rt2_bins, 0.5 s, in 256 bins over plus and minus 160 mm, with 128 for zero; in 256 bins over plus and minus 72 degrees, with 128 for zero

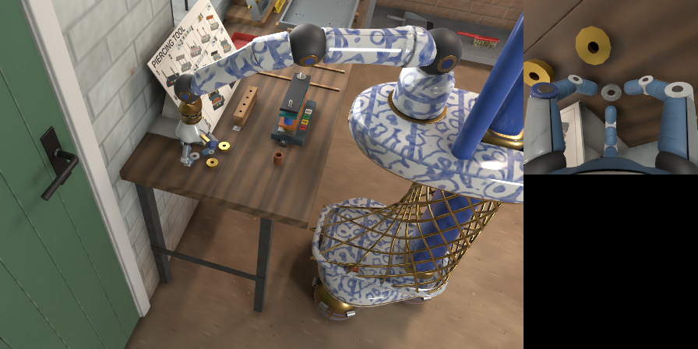R 645 210 764, 0 1 -100, 87 49 0, 42, tips 0 -29 132, 25 14 133, -25 14 133. Base. Camera 231 1048 1745, 15 -64 -75, -96 -29 5

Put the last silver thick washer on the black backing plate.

0 128 128 125 128 128 128 192 128 132 128 124 126 127 131 126 128 128 128 128
